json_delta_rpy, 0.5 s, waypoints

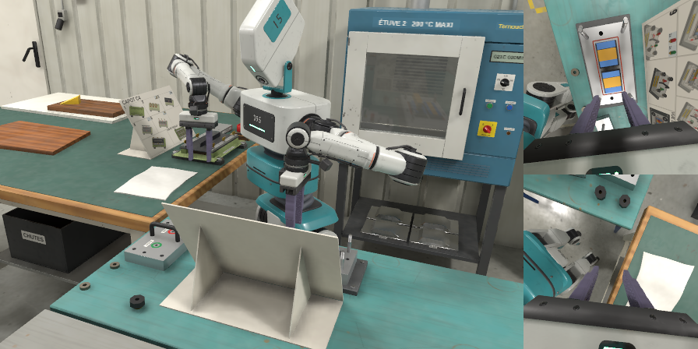R 299 -151 1066, 0 0 -100, 73 -68 0, 57. L 261 384 1026, 0 0 -100, 82 58 0, 52. Base. Camera 947 1294 1622, -50 -79 -37, -85 53 1

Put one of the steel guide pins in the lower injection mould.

{"right": {"position": {"x": 0.2, "y": -0.2, "z": -0.2}}, "left": {"position": {"x": 29.9, "y": -100.7, "z": -10.9}, "rotation": {"roll": -0.2, "pitch": 0.4, "yaw": -4.0}}, "base": {"forward": 0.0, "left": 0.1, "turn_left": 0.0}}
